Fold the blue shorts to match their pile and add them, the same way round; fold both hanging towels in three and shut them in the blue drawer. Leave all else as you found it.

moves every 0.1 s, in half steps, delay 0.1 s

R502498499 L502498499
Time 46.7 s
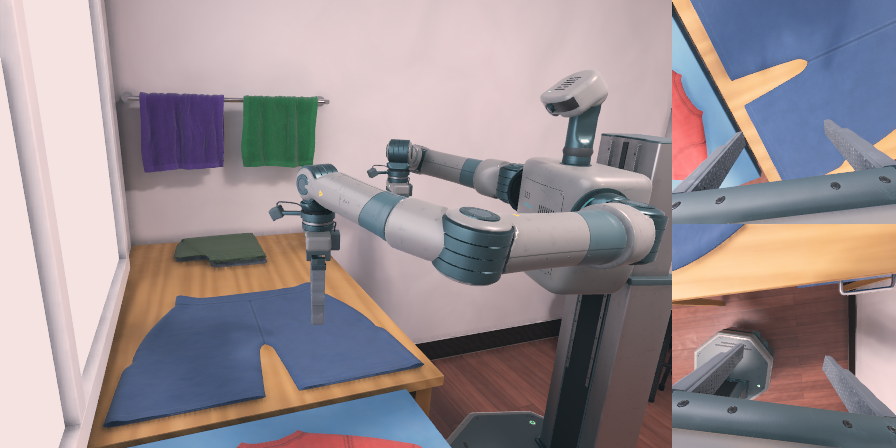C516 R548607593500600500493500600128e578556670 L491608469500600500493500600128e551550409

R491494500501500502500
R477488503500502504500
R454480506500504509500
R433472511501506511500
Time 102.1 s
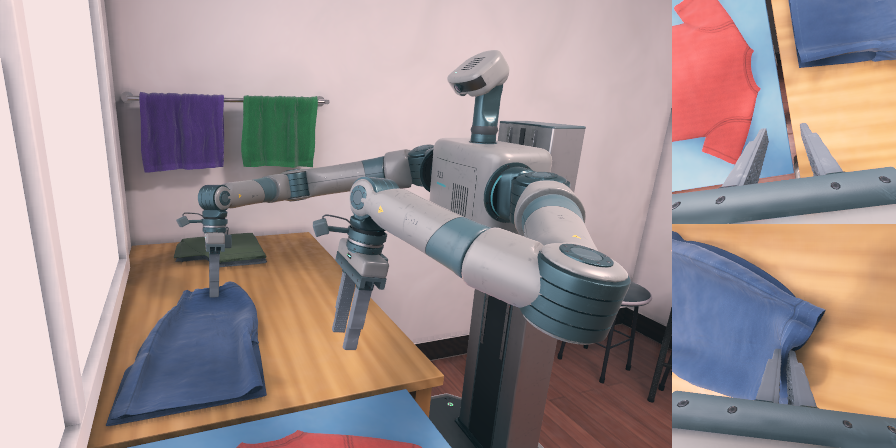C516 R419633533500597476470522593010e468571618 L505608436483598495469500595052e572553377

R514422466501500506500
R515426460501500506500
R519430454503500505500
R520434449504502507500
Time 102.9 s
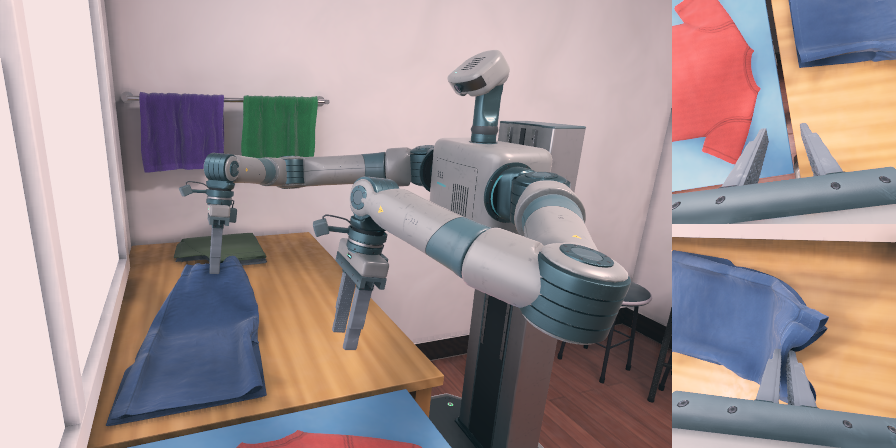C516 R423611520493598479470518594010e464559608 L505608436483598495469500595052e572553377

R523460440501500506500
R519466451501500506500
R516474462
R511484478
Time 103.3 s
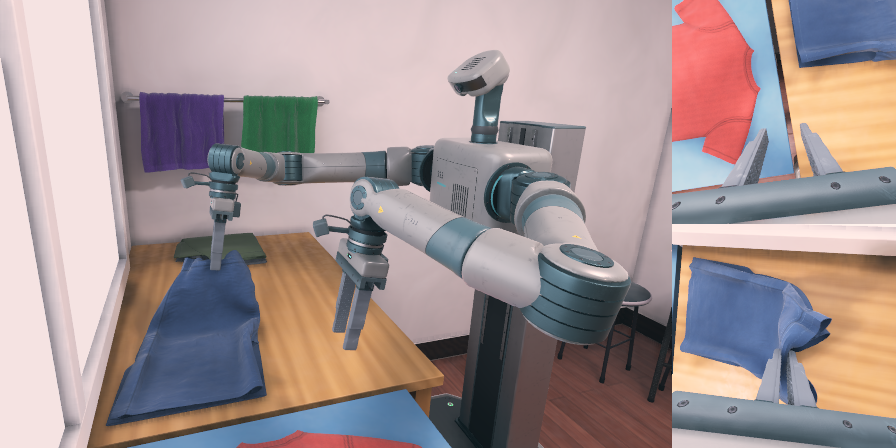C516 R427604508489598481469515594010e463555599 L505608436483598495469500595052e572553377

R506490490
hold
hold
hold
R504492491501502502500 L509496495
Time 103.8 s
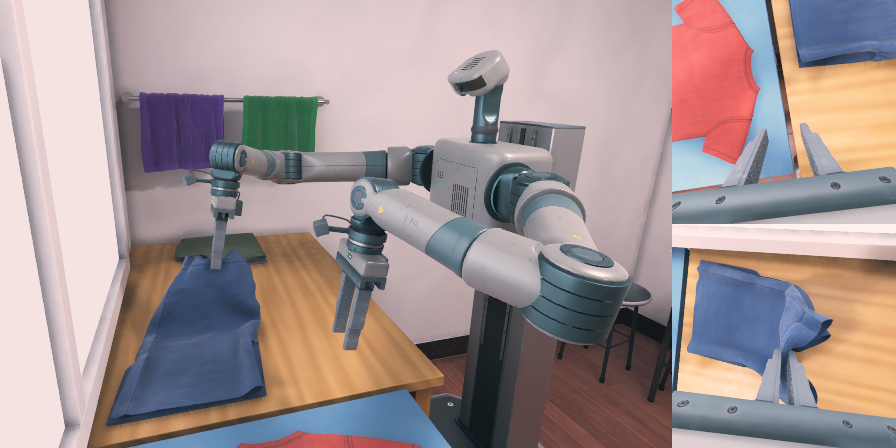C516 R428602505488598481469514594010e463554596 L505608436483598495469500595052e572553377

R510488477504502503500 L517494484
R517480459505502504500 L528490472
R523474445506500506500 L538486462
R524468435506500508500 L546484455
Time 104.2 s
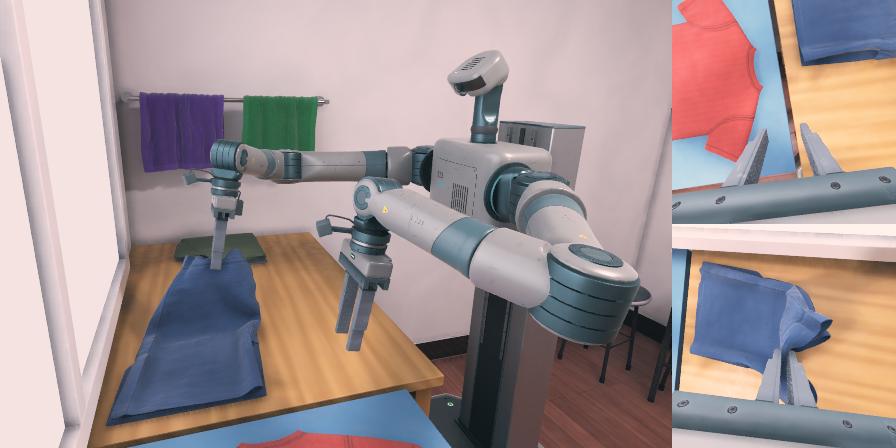C516 R429601503488598482470513594010e463552593 L506607434483598495469500595052e575553376

R527466427508500507500 L549484451
R528468424508502507500 L550484449
R529472421506502508500 L550484449
R530484421505502509500 L550482449
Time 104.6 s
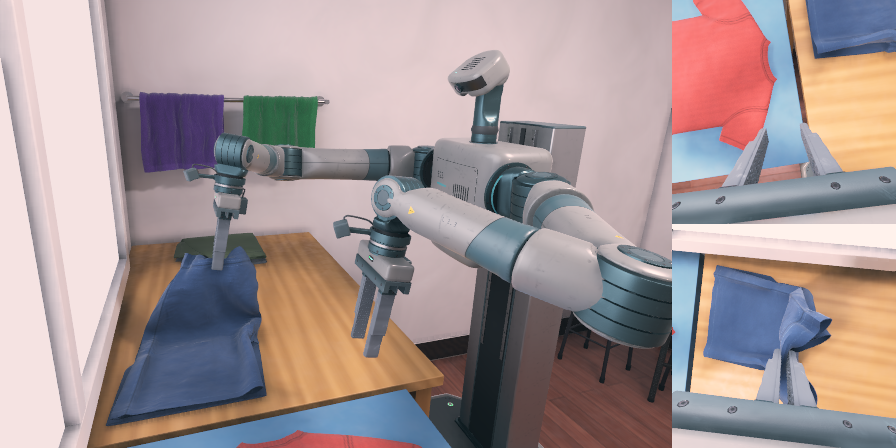C516 R433596490484598487470507595010e463547579 L514605425483598495470500595052e588552373

R530498421505500509500 L549482451
R530510421503500510500 L547482452
R529514419502500508500 L547484452
R531516418502500508500 L545484453
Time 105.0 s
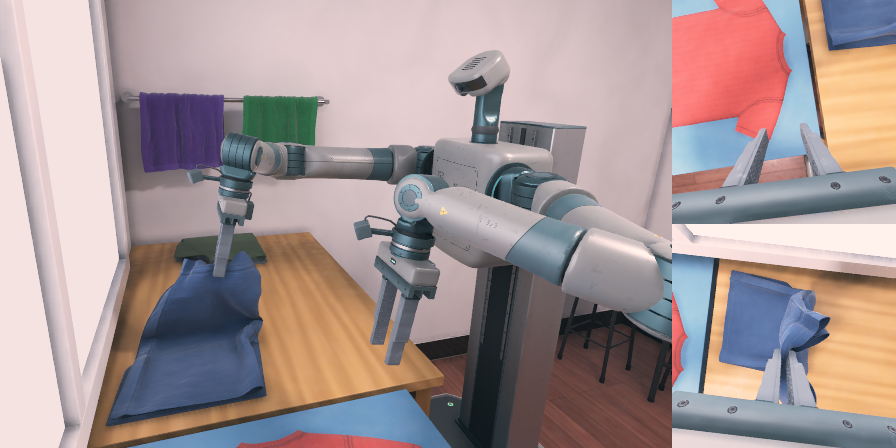C516 R438595476479597491470503595010e466544565 L522602416483598495470500595052e602550371

R529518419502500508500 L546484455
R531528422500500509500 L540486461
R529538426 L536488465
R527546431497500506500 L530490471
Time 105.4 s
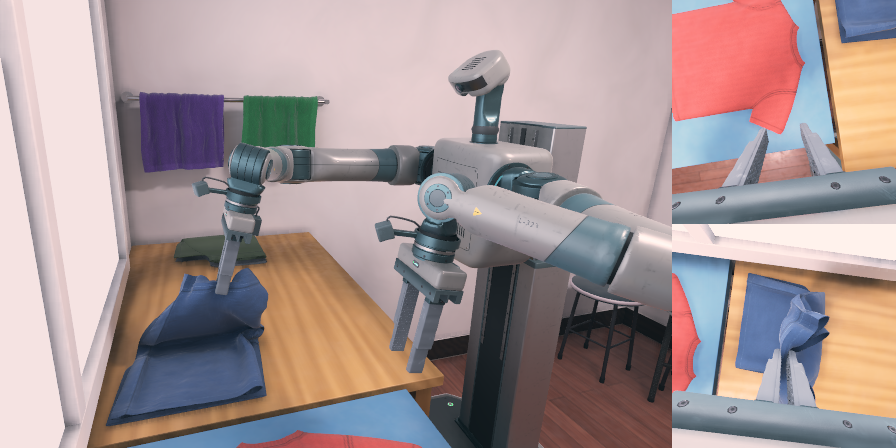C516 R442598462475597492470500595010e471545551 L530600408483598495469500595052e614549371

R527548431497500506500 L528490472
R525550432498500508500 L527490474
R526554434498500508500e540536434 L526490477
R523560440e540546443 L522492482
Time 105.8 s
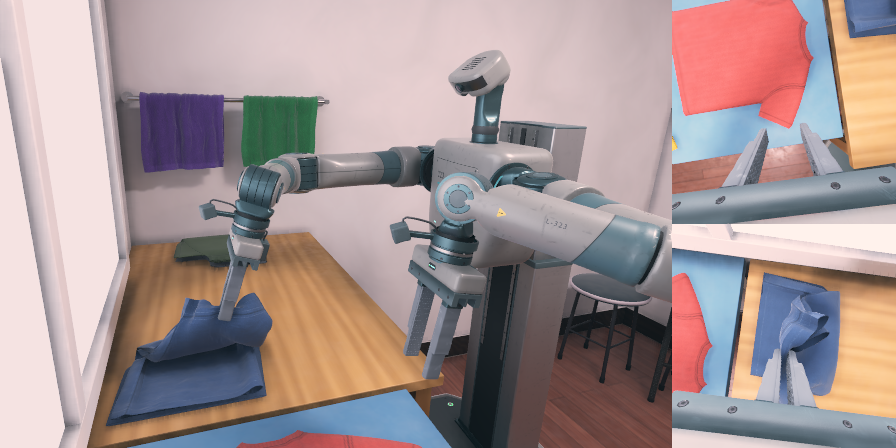C516 R447607450472596491470500595010e476549540 L534599403483598495470500595052e622548372

R522568448497500506500e536548449 L516492487
R519572454497500506500 L511494492
R517576459497500506500 L509496495
R514574467498500505500
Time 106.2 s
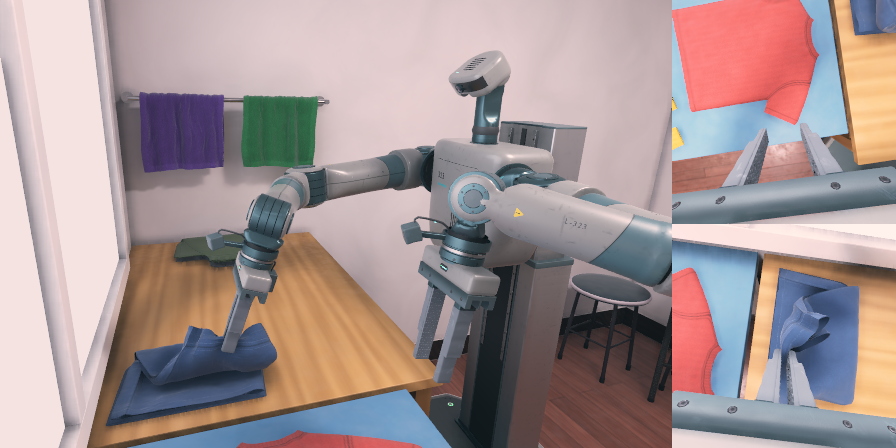C516 R450616441469595491470500595010e482556531 L537598400483598495469500595052e626548373

R512572476498500505500
R511562483 L501496502
R508548489
R506528494
